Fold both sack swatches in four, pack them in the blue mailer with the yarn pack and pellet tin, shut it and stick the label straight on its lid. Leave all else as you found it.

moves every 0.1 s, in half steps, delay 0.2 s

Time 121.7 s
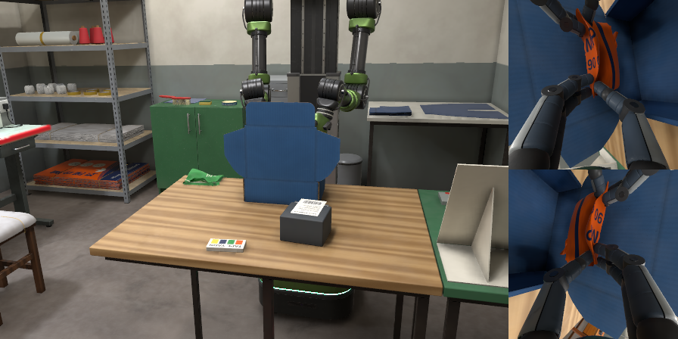C519 R510606601527549417515413453000t500494647i512508648m488509648e503579723 L534606594437549440536587534000t500508647i512492647m488492648e600579699

R499588499543488504500 L501588499537512477500
R505582521545486501500 L507582522540514477500
R510574542547486499500 L510574542541514478500
R515568557548486498500 L514568556543512477500
R516562563548488498500 L516562563541512478500
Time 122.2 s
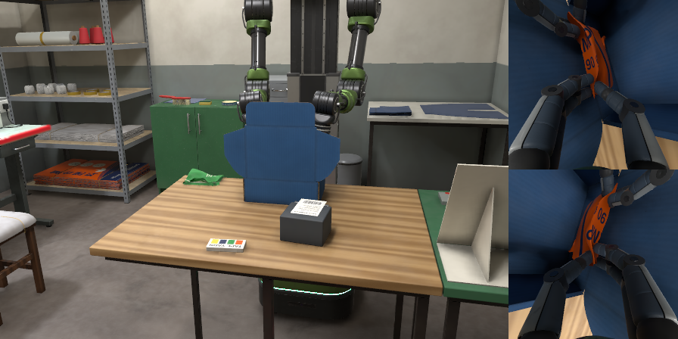C519 R509625598531572438522431431000t500494647i512509648m488509648e501572706 L534625591443572460552569550000t500508647i512492647m488492648e593572683

R517558564550490499500 L516558563543510480500
R516556560547490499500 L514556562543510480500
R514552556547492499500 L514552556543508480500
R512546549541494499500 L512546549539508481500
R510536539534494498500 L509536541530506484500
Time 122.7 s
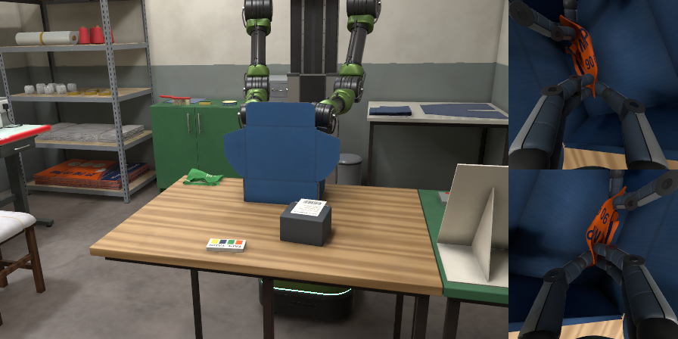C519 R512637608536586463527453416000t500494647i512509648m488509648e502569700 L536637602451586484563548561000t500508647i512492647m488492648e590569678

R508524529525496499500t500514493i500488495m500489495 L507524531521504489500t500484492i500511495m500513494
R504510520t500504496i500496496m500496497 L505510518t500494495i500503497m500504496
R502500513t500492498i500505498m500505498 L503500511506500497500t500506498i500494499m500495498
R500494506t500488499i500508498m500508499 L503494506t500510499i500491499m500491499
R500492503t500487500i500509500m500510500 L502492504t500511500i500491500m500490500
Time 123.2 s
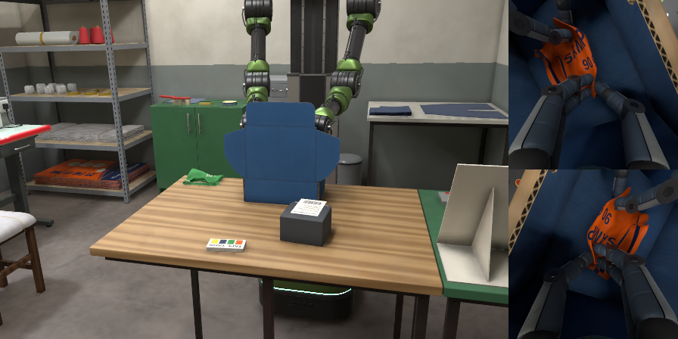C519 R514644616538591484529472409000t500493646i512509647m488508647e502564692 L538644610459591503569528566000t500508646i512491647m488492647e586563671

Rt500492501i500506501m500506501 Lt500507500i500494500m500493500
Rt500498500 Lt500502500i500498500m500497500
hold
hold
R500480500492500500500 L500480500494500503500
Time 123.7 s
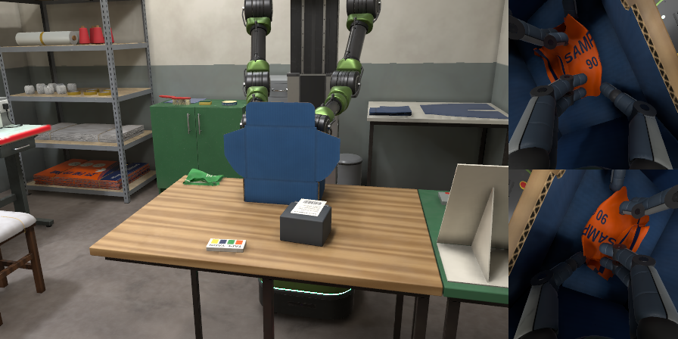C519 R514643616538591485529473408018t500482645i512517647m488517647e502564692 L538643610460591504569528567018t500518645i512483646m488483646e586563671

R499460499483502498500 L500460497486500509500
R499438499469504499500 L501438499474498517500
R500422503456506498500t500496500i500504500m500504500 L501424501463494523500t500505500i500495500m500495500
R502410507443508497500t500487500i500512500m500512500 L503412506452492529500t500513500i500487500m500487500
R502402513433510496500t500483500i500516500m500516500 L505404510444488535500t500516500i500484500m500484500
R502402515428514496500t500487500 L506402514438486538500t500513500i500487500
